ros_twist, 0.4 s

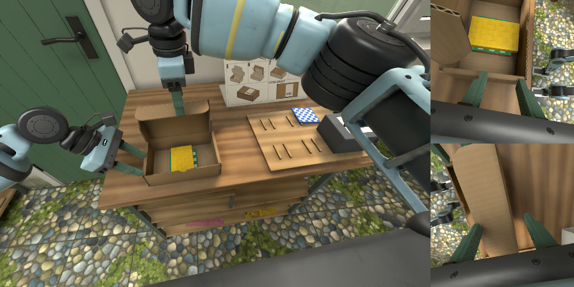R 572 14 212, 2 2 -100, 100 0 2, 70. L 497 150 74, -2 -59 -80, -100 8 -3, 47. Base. Head -10 51. Camera 205 -14 473, 63 -11 -77, -18 -98 0

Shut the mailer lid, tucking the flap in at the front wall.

right_twist: {linear: {x: 0.000, y: -0.001, z: -0.021}, angular: {x: 0.01, y: 0.05, z: 0.01}}
right_gripper: {position: 0.069}
left_twist: {linear: {x: 0.000, y: 0.000, z: 0.000}, angular: {x: 0.00, y: 0.00, z: 0.00}}
left_gripper: {position: 0.048}
cmd_vel: {linear: {x: 0.000, y: 0.000}, angular: {z: 0.000}}
head: {pan: 0.00, tilt: 0.00}
